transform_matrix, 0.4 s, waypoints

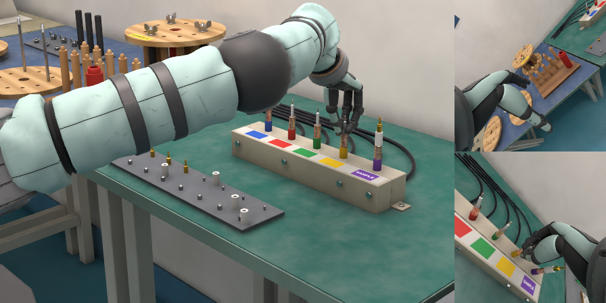R 723 -193 106, 2 0 -100, 100 -1 2, 2, tips 13 32 104, 20 47 105, 5 47 105. L 371 467 290, 0 0 -100, -100 0 0, 81, tips 13 10 103, 18 -89 104, 3 -90 105. Base. Camera -185 -946 544, 61 70 -38, 75 -66 -2
right matrix: 0.006 1.000 0.017 0.723 1.000 -0.006 0.000 -0.193 0.000 0.017 -1.000 0.106; gripper: 0.002; thumb: 0.013 0.032 0.104; index: 0.020 0.047 0.105; middle: 0.005 0.047 0.105
left matrix: 0.000 -1.000 0.000 0.371 -1.000 0.000 -0.003 0.467 0.003 0.000 -1.000 0.290; gripper: 0.081; thumb: 0.013 0.010 0.103; index: 0.018 -0.089 0.104; middle: 0.003 -0.090 0.105
base: 0.000 0.000 0.000

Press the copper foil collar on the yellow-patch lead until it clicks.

right matrix: 0.006 1.000 0.003 0.722 1.000 -0.006 -0.001 -0.192 -0.001 0.003 -1.000 0.087; gripper: 0.003; thumb: 0.013 0.031 0.104; middle: 0.006 0.047 0.105
left matrix: 0.000 -1.000 -0.002 0.372 -1.000 0.000 -0.002 0.466 0.002 0.002 -1.000 0.290
